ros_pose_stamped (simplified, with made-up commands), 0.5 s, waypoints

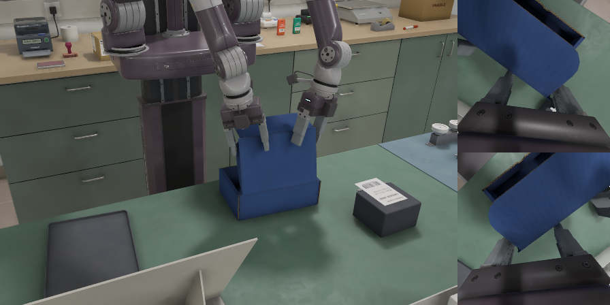R 479 16 198, 2 24 -97, 47 86 22, 71. L 491 173 198, -2 -24 -97, -33 92 -22, 70. Base. Camera 1343 -424 689, -81 36 -46, 40 92 1
right_pose: {position: {x: 0.4791, y: 0.0156, z: 0.1984}, orientation: {x: -0.240, y: -0.963, z: -0.119, w: 0.017}}
right_gripper: {position: 0.0707}
left_pose: {position: {x: 0.4914, y: 0.1729, z: 0.1977}, orientation: {x: 0.165, y: -0.979, z: 0.119, w: 0.032}}
left_gripper: {position: 0.0699}
base: {forward: 0.0000, left: 0.0000, turn_left: 0.000}

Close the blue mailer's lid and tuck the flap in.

right_pose: {position: {x: 0.4423, y: 0.0185, z: 0.1643}, orientation: {x: -0.241, y: -0.963, z: -0.120, w: 0.018}}
right_gripper: {position: 0.0705}
left_pose: {position: {x: 0.4531, y: 0.1755, z: 0.1633}, orientation: {x: 0.166, y: -0.978, z: 0.120, w: 0.034}}
left_gripper: {position: 0.0696}
